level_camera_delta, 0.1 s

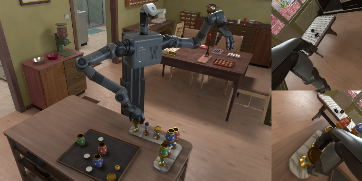R 20 918 1209, 0 100 0, 96 0 -29, 58, tips 17 9 124, 27 83 125, 6 84 124, -13 40 66. L 653 465 1534, 0 100 0, -49 0 87, 96, tips 17 13 122, 29 -106 123, 6 -107 125, -18 -107 121. Camera 1020, 1 49 87, 100 -2 0

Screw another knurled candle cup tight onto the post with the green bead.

R499500499500504500494t500504500i500496500m500496500r500500499 L500500499
